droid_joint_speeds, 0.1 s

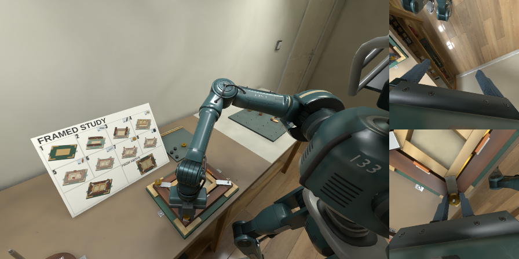R joints 99 11 -118 87 -78 65 163, 464 -20 860, 0 0 -100, -100 3 0, 26. L joints -19 123 29 123 120 -79 44, 349 290 1057, 0 0 -100, 0 100 0, 110. Torso joints 377. Base. Camera 482 296 1432, -6 -82 -57, -100 3 6

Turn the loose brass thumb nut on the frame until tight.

[-0.10, 0.04, 0.13, 0.00, -0.12, 0.11, -2.14, 0.62, 0.00, 0.00, 0.00, 0.00, 0.00, 0.00, 0.00, 0.00, 0.000, 0.000, 0.000, 0.00]
